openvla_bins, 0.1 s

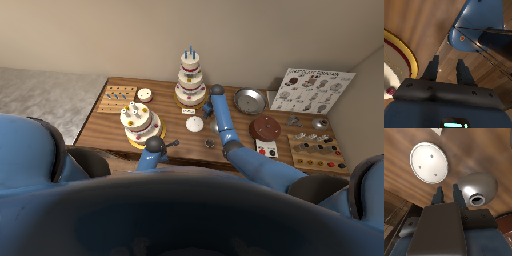R 103 -80 861, -12 50 86, 78 -49 39, 26. L -157 165 744, 0 43 90, 27 87 -41, 44. Base. Camera 854, 0 -43 -90

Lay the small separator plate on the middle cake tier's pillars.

121 126 139 125 126 128 71 128 128 128 128 128 128 118 128 128 128
